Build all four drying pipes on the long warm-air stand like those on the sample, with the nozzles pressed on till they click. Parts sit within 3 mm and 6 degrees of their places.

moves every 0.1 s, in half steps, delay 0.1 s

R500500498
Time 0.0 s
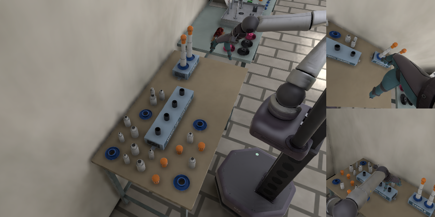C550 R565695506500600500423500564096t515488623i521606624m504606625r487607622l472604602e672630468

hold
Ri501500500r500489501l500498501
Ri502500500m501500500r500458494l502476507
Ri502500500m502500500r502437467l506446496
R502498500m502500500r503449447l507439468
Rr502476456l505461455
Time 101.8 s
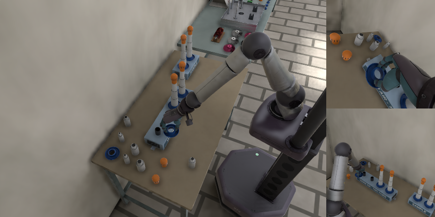C550 R491747430500600500400500507034t515521624i524571625m507570625r490542556l478541551e575626428

R479496627500526502500
R483502617500524502500
R486508601500522502500
R491514572500516500500
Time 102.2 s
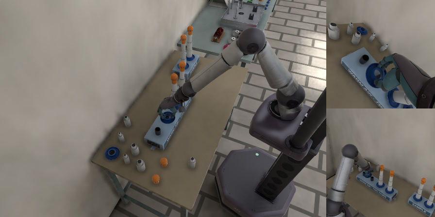C550 R488748449500600500402500520034t515521624i524571625m507570625r490542556l478541551e573628437

R494518548502510500500
R497514524
hold
hold
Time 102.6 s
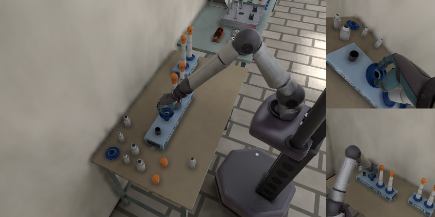C550 R487750453500600500403500523034t515521624i524571625m507570625r490542556l478541551e571630439

hold
R502498500498500500500
R504502504494500502500
R504506508490500504500
R504510510490500506500
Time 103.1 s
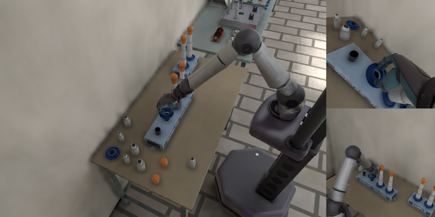C550 R487750454500600499403500523034t515521624i524571625m507570625r490542556l478541551e571631442

R502512506492500504500
R502512500
R502512498
R502512500
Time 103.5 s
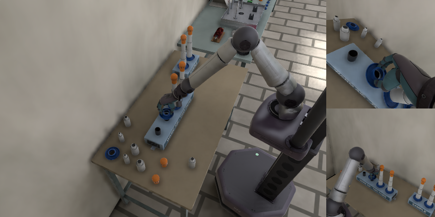C550 R487753454498600494403499523034t515521624i524571625m507570625r490542556l478541551e571632446

R504512500
R504512500
R502512500
R502512500
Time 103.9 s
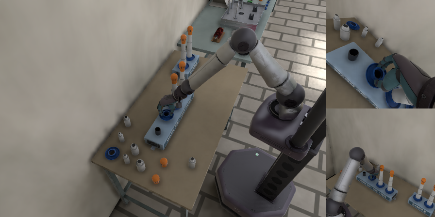C550 R487755454498600494403499523034t515521624i524571625m507570625r490542556l478541551e569634445

R502512500
R502512500t507545480m499480492
R504512502
R504512502
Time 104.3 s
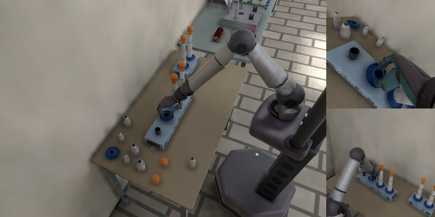C550 R487757454498600494403499523034t516521624i524571625m507570625r490542556l478541551e568635445

R504512500
R502512500
R502512500
R502512500
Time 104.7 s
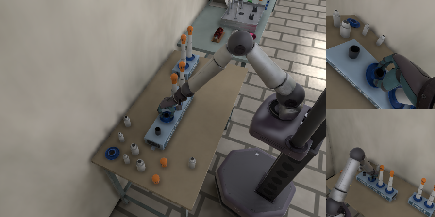C550 R487760454498600494403499523034t516521624i524572625m507570625r490542556l478541551e566637445

R502512500
R502510500
hold
hold
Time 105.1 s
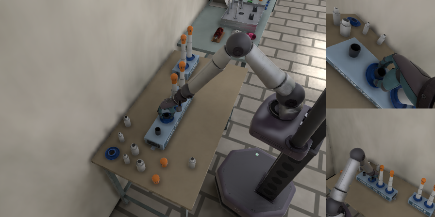C550 R487762454498600494403499523034t516521624i524572625m507570625r490542556l478541551e565638444

R504500500
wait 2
Rt502527492i498485496m499489496
R502496500t500503500i500499500m500499500
R502492500t500498500i500502500m500502500
R502484500t500496500i500504500m501504500
R502468500t500491500i500509500m500509500r500499502l500500501
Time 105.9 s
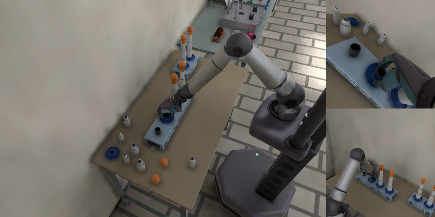C550 R487761454498600494403499523039t516519624i525574626m507572625r490542556l478541551e566637444

R500452496t500484500i499516500m500518500r500500504
R483440481500496500500t499489500i499510500m500512500r500499503l501498505
R462436461502494500500t499495500m500506500r500499506l500499503
R437446436502488500500t499501500l500499502
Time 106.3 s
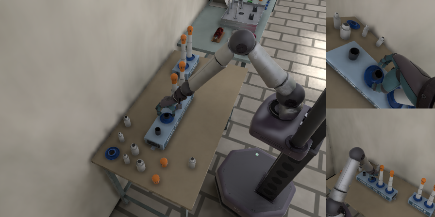C550 R485753452498600495402499522066t515506624i524587626m507587625r490541561l478540555e569633444

R421464415504486498500i500499500r500499505l501498503
R410482403504482498500r500500502l501499504e461536475
R406496400504482500500r500500502
R406504402502482500500
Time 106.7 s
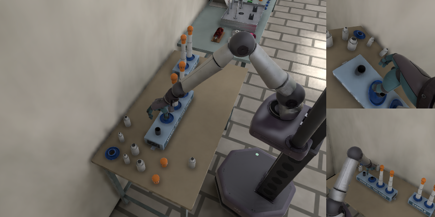C550 R470748437499600497401500513064t515507624i524586626m507587625r490540565l479539559e564638440

R406510402502482500500
R406516402504482500500
R408522403504484502500
R416524411504484502500
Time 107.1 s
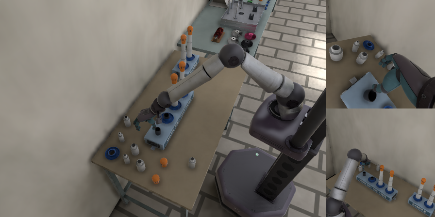C550 R456750422501600498400501503064t515507624i524586626m507587625r490540566l479539559e554650435

R429526425502486502500
R448522446
R467520463500494502500
R483512479
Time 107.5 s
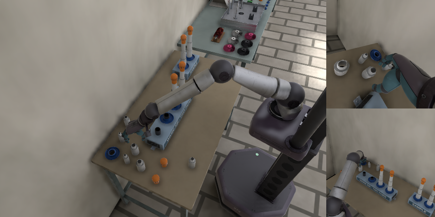C550 R444755410501600500400501496064t515507624i524586626m507587625r490540566l479539559e548663430

hold
hold
R502498500500500500500
hold
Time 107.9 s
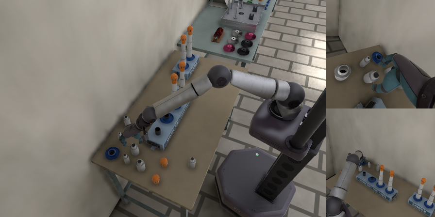C550 R442756408500600500400500495064t515507624i524586626m507587625r490540566l479539559e547665429

hold
R504518500t500505500i500496500m500495500
R504538500
R504556500i500495500m500495500
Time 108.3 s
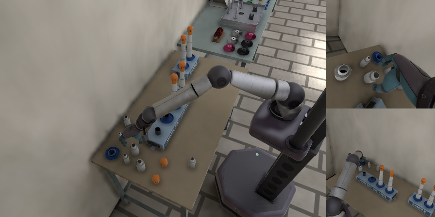C550 R442759408500600500400500495058t515510624i524583626m507583625r490540566l479539559e547666429

R502558500t500504500i500495500m500495500
R502546500t500504500i500495500m500495500
R502534502t500504500i500495500m500495500
R502516502t500504500i500495500m500495500
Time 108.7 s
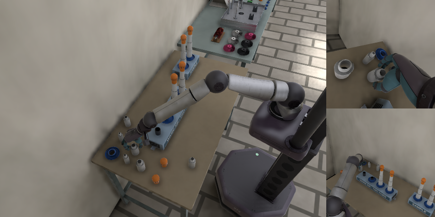C550 R442768408500600500400500495046t515515624i524577626m507577625r490540566l479539559e545672428

Rt500504500i500495500m500495500
Rt500504500i500494500m500495500
Rt500504500i500494500m500495500
Rt500504500i500494500m500495500
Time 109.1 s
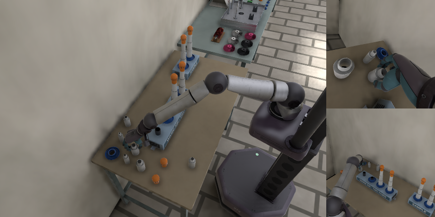C550 R442769408500600500400500495037t515518625i524571626m507571625r490540566l479539559e545673428

Rt500499500i500499500m500495500
Rt501510499i499495499m499496499
Rt502529492i498487496m499489495r500500497l500500498
R504492500t504543484i497480493m499483492l501500497
